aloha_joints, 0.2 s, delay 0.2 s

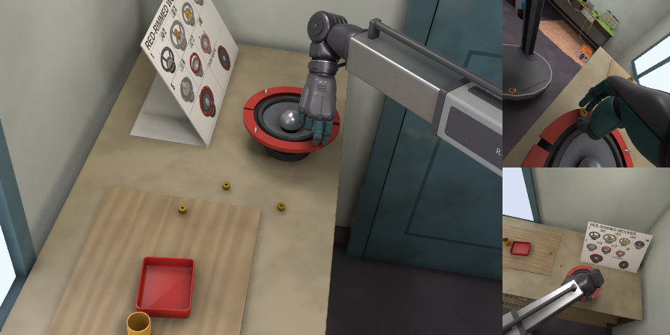R joints 32 84 219 26 -112 -134, 591 -269 116, -1 0 -100, -26 96 0, 19, tips 15 30 121, 25 64 122, 6 65 122, -7 29 66, -17 31 57. Torso joints 703. Base. Camera 383 818 1059, 23 -68 -70, -92 -37 7
[0.566, 1.473, 0.219, 0.447, -1.953, -2.335, 0.21, 0.015, 0.030, 0.121, 0.025, 0.064, 0.122, 0.006, 0.065, 0.122, -0.007, 0.029, 0.066, -0.017, 0.031, 0.057, 0.703, 0.000, 0.000, 0.000]

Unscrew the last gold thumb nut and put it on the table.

[0.566, 1.473, 0.219, 0.447, -1.953, -2.335, 0.24, 0.015, 0.029, 0.122, 0.024, 0.066, 0.123, 0.006, 0.065, 0.122, -0.008, 0.030, 0.074, -0.018, 0.032, 0.068, 0.703, 0.000, 0.000, 0.000]
